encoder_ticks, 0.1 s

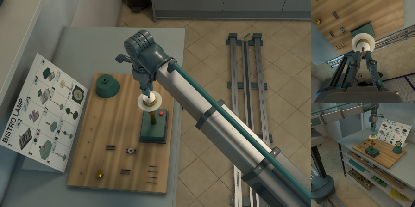R joints -49 102 160 160 0 -102 -20, 552 572 315, 0 0 -100, 93 -37 0, 14. Torso joints 707. Base. Camera -57 397 1218, 52 13 -85, 12 -99 -8
1494,3211,160,160,2049,884,1824,14,707,0,0,2048

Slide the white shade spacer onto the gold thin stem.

1494,3205,159,159,2049,889,1824,7,707,0,0,2048
